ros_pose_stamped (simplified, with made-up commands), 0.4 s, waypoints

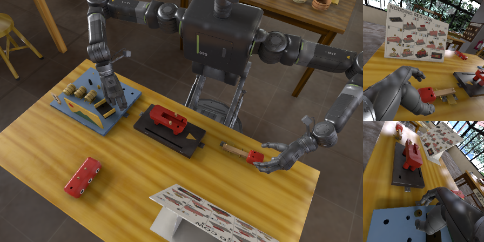R 406 -294 36, 0 0 -100, 66 75 0, 44, tips 15 17 124, 24 76 126, 6 76 125, -10 40 66, -22 39 59. L 415 322 50, -2 -78 -62, -100 2 0, 71, tips 15 -3 125, 24 -90 126, 7 -90 125, -10 -40 66, -21 -39 60. Base. Camera 916 205 900, -51 -21 -83, -40 91 1
right_pose: {position: {x: 0.4059, y: -0.2941, z: 0.0356}, orientation: {x: -0.352, y: -0.936, z: -0.001, w: 0.001}}
right_gripper: {position: 0.0441}
right_thumb: {thumb_x: 0.0149, thumb_y: 0.0173, thumb_z: 0.1241}
right_index: {index_x: 0.0236, index_y: 0.0765, index_z: 0.1255}
right_middle: {middle_x: 0.0064, middle_y: 0.0764, middle_z: 0.1249}
right_ring: {ring_x: -0.0097, ring_y: 0.0405, ring_z: 0.0657}
right_little: {little_x: -0.0216, little_y: 0.0386, little_z: 0.0595}
left_pose: {position: {x: 0.4151, y: 0.3217, z: 0.0501}, orientation: {x: 0.631, y: -0.643, z: 0.303, w: 0.311}}
left_gripper: {position: 0.0714}
left_thumb: {thumb_x: 0.0151, thumb_y: -0.0033, thumb_z: 0.1247}
left_index: {index_x: 0.0237, index_y: -0.0899, index_z: 0.1255}
left_middle: {middle_x: 0.0067, middle_y: -0.0896, middle_z: 0.1253}
left_ring: {ring_x: -0.0097, ring_y: -0.0405, ring_z: 0.0662}
left_little: {little_x: -0.0214, little_y: -0.0390, little_z: 0.0597}
base: {forward: 0.0000, left: 0.0000, turn_left: 0.000}

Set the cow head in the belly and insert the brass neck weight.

right_pose: {position: {x: 0.4073, y: -0.2951, z: 0.0350}, orientation: {x: -0.352, y: -0.936, z: -0.001, w: 0.001}}
right_gripper: {position: 0.0446}
right_thumb: {thumb_x: 0.0151, thumb_y: 0.0169, thumb_z: 0.1240}
right_index: {index_x: 0.0236, index_y: 0.0764, index_z: 0.1259}
right_middle: {middle_x: 0.0064, middle_y: 0.0758, middle_z: 0.1247}
right_ring: {ring_x: -0.0105, ring_y: 0.0406, ring_z: 0.0656}
right_little: {little_x: -0.0211, little_y: 0.0394, little_z: 0.0587}
left_pose: {position: {x: 0.4161, y: 0.3216, z: 0.0504}, orientation: {x: 0.631, y: -0.643, z: 0.303, w: 0.311}}
left_gripper: {position: 0.0719}
left_thumb: {thumb_x: 0.0153, thumb_y: -0.0030, thumb_z: 0.1247}
left_index: {index_x: 0.0237, index_y: -0.0901, index_z: 0.1255}
left_middle: {middle_x: 0.0066, middle_y: -0.0898, middle_z: 0.1253}
left_ring: {ring_x: -0.0097, ring_y: -0.0405, ring_z: 0.0663}
left_little: {little_x: -0.0209, little_y: -0.0395, little_z: 0.0593}
base: {forward: 0.0001, left: 0.0001, turn_left: 0.000}
